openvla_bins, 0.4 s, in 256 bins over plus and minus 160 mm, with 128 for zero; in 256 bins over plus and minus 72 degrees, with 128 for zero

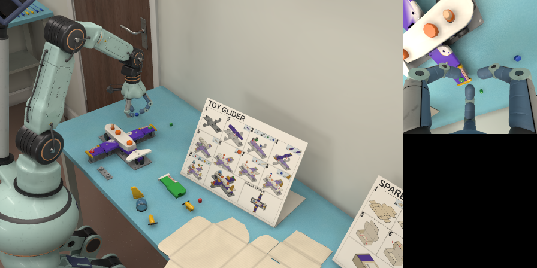R -261 -81 2203, 0 83 56, 39 -52 76, 31, tips 0 -24 133, 20 11 133, -20 11 133. Base. Camera 1300, 0 -82 -57

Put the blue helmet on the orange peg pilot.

120 89 196 127 175 161 50 128 129 128 127 127 128 129 127 128 128 128 128
